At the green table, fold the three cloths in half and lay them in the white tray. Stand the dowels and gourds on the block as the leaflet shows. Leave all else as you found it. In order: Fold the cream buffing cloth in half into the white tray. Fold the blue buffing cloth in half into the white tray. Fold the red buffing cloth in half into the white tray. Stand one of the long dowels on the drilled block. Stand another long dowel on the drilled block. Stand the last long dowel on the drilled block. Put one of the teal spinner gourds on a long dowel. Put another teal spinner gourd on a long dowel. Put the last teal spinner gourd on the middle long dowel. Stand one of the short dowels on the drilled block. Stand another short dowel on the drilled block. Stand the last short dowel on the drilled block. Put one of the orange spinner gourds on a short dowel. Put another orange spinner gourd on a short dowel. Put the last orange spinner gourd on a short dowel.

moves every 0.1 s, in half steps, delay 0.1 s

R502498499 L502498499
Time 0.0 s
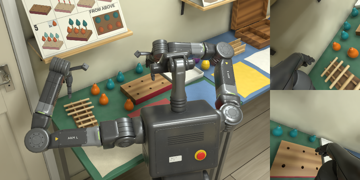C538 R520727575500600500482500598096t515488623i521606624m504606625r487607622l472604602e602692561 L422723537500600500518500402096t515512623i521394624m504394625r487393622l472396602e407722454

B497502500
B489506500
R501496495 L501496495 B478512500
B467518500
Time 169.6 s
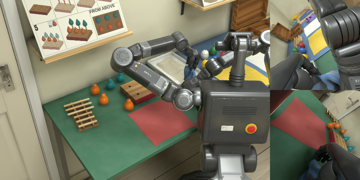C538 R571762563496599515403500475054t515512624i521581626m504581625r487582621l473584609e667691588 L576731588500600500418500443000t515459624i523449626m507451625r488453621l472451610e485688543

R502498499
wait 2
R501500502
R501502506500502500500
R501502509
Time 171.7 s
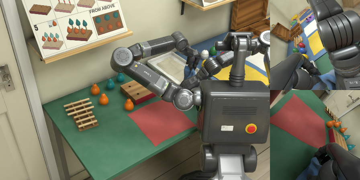C538 R570763566497599515403501475036t515521624i521571626m504572625r487573621l473577609e666692588 L576731588500600500418500443000t515459624i523449626m507451625r488453621l472451610e485688543

Rt500504500i500494500m500495500r500495500l500496500
Rt500504500i500494500m500495500r500495500l500496500
Rt500504500i500494500m500495500r500495500l500496500
Rt500505500i500494500m500495500r500495500l499495500
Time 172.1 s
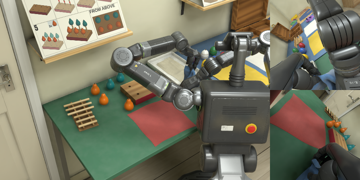C538 R570763566497599515403501475025t515525624i521564626m504566625r487567621l473572609e666692588 L576731588500600500418500443000t515459624i523449626m507451625r488453621l472451610e485688543

Rt500505500i500494500m500495500r500495500l499495500
Rt500505500i500493500m500495500r500495500l500495500
Rt500505500i500493500m500495500r500495500l500494500
Rt500505500i500493499m500495500r500495500l500494500
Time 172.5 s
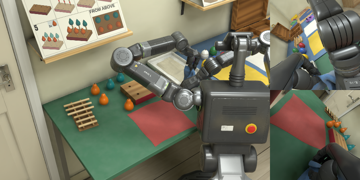C538 R570763566497599515403501475013t515530624i521557626m504560625r487560621l472566609e666692588 L576731588500600500418500443000t515459624i523449626m507451625r488453621l472451610e485688543

Rt500505500i500492498m500495500r500495500l500494500
Rt500506500m500495500r500495500l500494500
Rt500507500m500495500r500495500l500494500
Rt500503499m500494500r500495500l500494500
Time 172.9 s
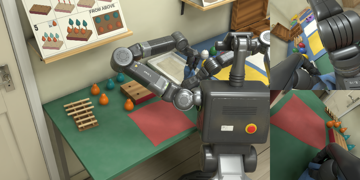C538 R570763566497599515403501475005t515533625i521551626m504554626r487554622l472559610e666692588 L576731588500600500418500443000t515459624i523449626m507451625r488453621l472451610e485688543

Ri500498499m500493499r500495500l500494500
Rt501513496i499495498m500496498r500496500l500494500
Rt502528490i498488495m501494496r500497500
Rt504540482i498481491m501492494
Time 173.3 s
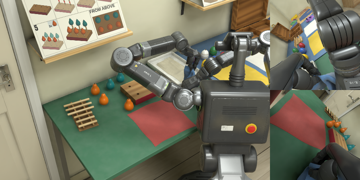C538 R570763566497599515403501475002t515534625i521551625m504550626r487548622l472551610e666692588 L576731588500600500418500443000t515459624i523449626m507451625r488453621l472451610e485688543

Rt505541478i498477489m501490494
hold
hold
hold
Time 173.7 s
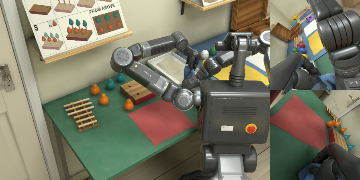C538 R570763566497599515403501475000t516539624i521552626m505551626r487547622l472549610e666692588 L576731588500600500418500443000t515459624i523449626m507451625r488453621l472451610e485688543

hold
hold
hold
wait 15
R507494496498498501500
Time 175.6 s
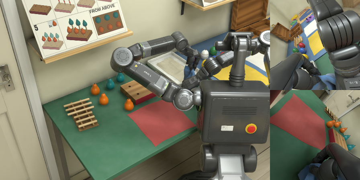C538 R570763566497599515403501475000t516539624i521552626m505551626r487547622l472549610e666692588 L576731588500600500418500443000t515459624i523449626m507451625r488453621l472451610e485688543

R514490492498496501500
R518484487498494501500e519490496
R522480485500492500500e520490495
R523478487497492499500
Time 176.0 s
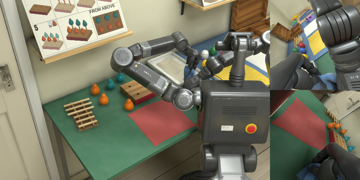C538 R573761564496599513404500472000t517539624i521552626m505551626r487547622l472549610e669691588 L576731589500600500418500443000t515459624i523449626m507451625r488453621l472451610e485688543

R524478486497492499500 L500498500
R524478486497492499500
R523478487497492499500
R523478487497492499500
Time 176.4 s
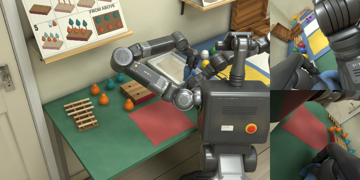C538 R577756562496599512406500467000t517539624i521552626m505551626r487547622l472549610e674691587 L576731589500600500418500443000t515459624i523449626m507451625r488453621l472451610e484688543

R523476487497492499500 L502496499
R524476489497492499500 L500496500
R524476489497492499500 L500498500501500502500
R524476489497492499500
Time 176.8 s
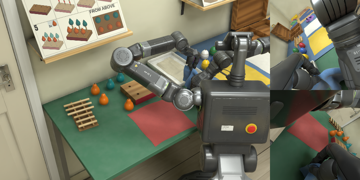C538 R582752559496599510408500461000t517539624i521552626m505551626r487547622l472549610e679692587 L575731589500600500418500443000t515459624i523449626m507451625r488453621l472451610e484688543

R524476489497492499500 L502498499
R523476491496492498500
R523476491496492498500
R523474491496494498500e518498494 L500498500
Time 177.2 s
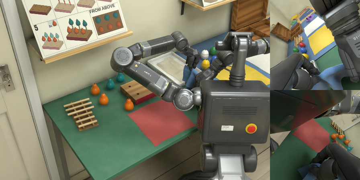C538 R586747558496600507410500456000t517539624i521552626m505551626r487547622l472549610e683694587 L575731589500600500418500443000t515459624i523449626m507451625r488453621l472451610e484688543

R523474491496494498500
R523474491497492499500
R521476492497492499500 L502496499
R524476493496492498500
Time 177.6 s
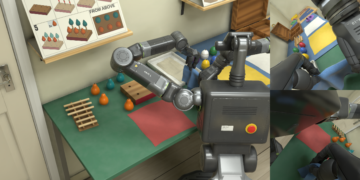C538 R591742556497600505412499452000t517539624i521552626m505551626r487547622l472549610e687694586 L575731589500600500418500443000t515459624i523449626m507451625r488453621l472451610e484688543

R522474494496494498500
R522474494496492498500 L500498500
R522474494496492498500
R523474496496492498500
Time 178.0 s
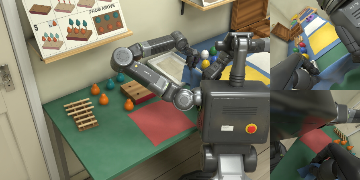C538 R595738555498600502415500447000t517540624i521552626m505551626r487547622l472549610e690695585 L575731590500600500418500443000t515459624i523449626m507451625r488453621l472451610e484688543

R523474496497494499500t504538479
R519478496497494499500 L500496500
R513484495499496498500e504494495
R507492496e502494496
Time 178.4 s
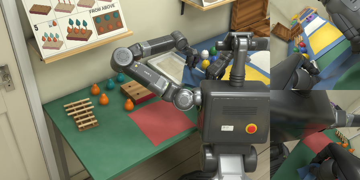C538 R599733555499600500418499443000t516540624i521552626m505551626r487547622l471550610e693696584 L575731590500600500418500443000t515459624i523449626m507451625r488453621l472451610e484688543

Re501494497
hold
hold
hold
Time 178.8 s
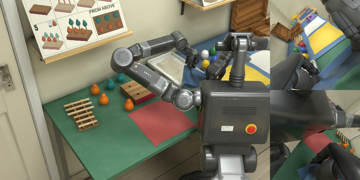C538 R599733555500600500418499443000t516540624i521552626m505551626r487547622l471550610e693695584 L575731590500600500418500443000t515459624i523449626m507451625r488453621l472451610e484689543

hold
hold
hold
hold
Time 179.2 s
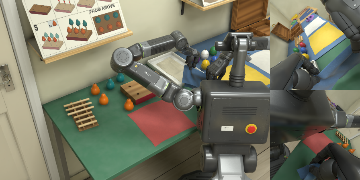C538 R599732555500600500418499443000t516540624i521552626m505551626r487547622l471550610e693695584 L575730590500600500418500443000t515459624i523449626m507451625r488453621l472451610e484688543

hold
hold
hold
hold
hold
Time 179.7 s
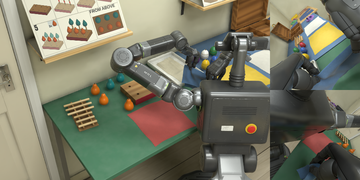C538 R599732555500600500418499443000t516540624i521552626m505551626r487547622l471550610e693695584 L575731590500600500418500443000t515459624i523449626m507451625r488453621l472451610e484688543

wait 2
Le496518514
Le493534525
Le494538526
Le494536522
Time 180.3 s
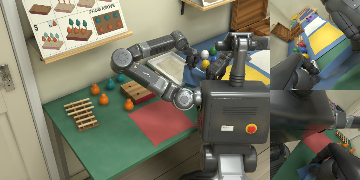C538 R599732555499600500418499443000t516540624i521552626m505551626r487547622l471550610e693695584 L575730590500600500418500443000t515459624i523449626m507451625r488453621l472451610e484692545

Le497536523
L502498499e501536525
Le500536523
Le499536522
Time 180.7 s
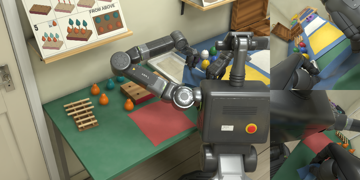C538 R599732555499600500418499443000t516540624i521552626m505551626r487547622l471550610e693695584 L575731590500600500418500443000t515459624i523449626m507451625r488453621l472451610e483699550

Le501534522
hold
hold
hold
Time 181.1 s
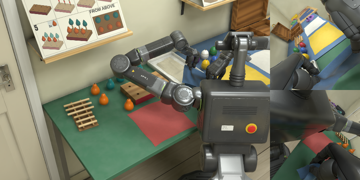C538 R599732555499600500418499443000t516540624i521552626m505551626r487547622l471550610e693694584 L575731590500600500418500443000t515459624i523449626m507451625r488453621l472451610e483705554

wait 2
R499496505 L496494509503500501500
R494492517 L492492518505500504500
R488488528 L487488530508500507500e502484496
R485486534 L484486537511500507500e502484496
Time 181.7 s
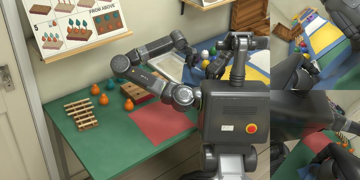C538 R599732557500600500418500443000t516540624i521552626m505551626r487547622l471550610e693695584 L574730592499600502418500443000t515459624i523449626m507451625r488453621l472451610e484704554

R483486538 L482486540511500507500e503492501
R481486539502500499500 L480486541511500507500e505502509
R479492540 L478492542508500507500e504502507
R479496540 L478494542508500507500
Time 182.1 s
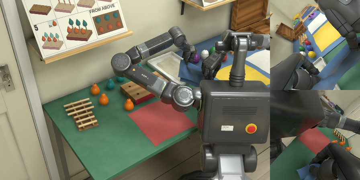C538 R595729565500600500418500443000t516540624i521552626m505551626r487547622l471550610e689696586 L570728600494599508418500443000t515459624i523449626m507451625r488453621l472451610e484702554

R479498540 L477498543
R479498540 L477498543
R478500538 L477498543
R478500538 L476498542
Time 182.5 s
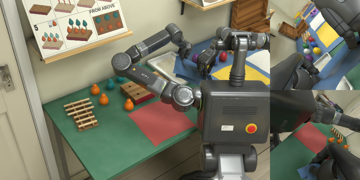C538 R590729573500600500418500443000t516540624i521552626m505551626r487547622l471550610e683697588 L565727609491599511418499443000t515459624i523449626m507451625r488453621l472451610e484703555

R478498538 L476498542
R476498539e471500505 L474498543
R478498538e471500505 L474498543e502496503
R478498538e466502506 L474498543
